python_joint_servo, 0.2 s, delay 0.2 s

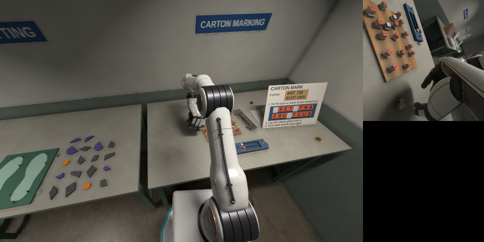R joints -6 46 71 -54 134 90, 566 49 66, -26 29 -92, -77 -63 1, 27, tips 21 33 176, 22 100 178, 9 62 105, -14 57 94, -30 56 85. Torso joints 463. Base. Camera 21 153 729, 67 -3 -74, -5 -100 0
arm.servo_j([-0.109, 0.811, 1.240, -0.941, 2.338, 1.572])
arm.gripper.move(0.027)
arm.move_thumb(0.021, 0.033, 0.176)
arm.move_index(0.022, 0.100, 0.178)
arm.move_middle(0.009, 0.062, 0.105)
arm.move_ring(-0.014, 0.057, 0.094)
arm.move_little(-0.030, 0.056, 0.085)
torso.move(0.463)
base.move(0.000, 0.000, 0.000)

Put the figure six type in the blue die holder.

arm.servo_j([0.108, 0.961, 1.082, -0.754, 2.644, 1.491])
arm.move_middle(0.009, 0.062, 0.106)
arm.move_ring(-0.014, 0.057, 0.093)
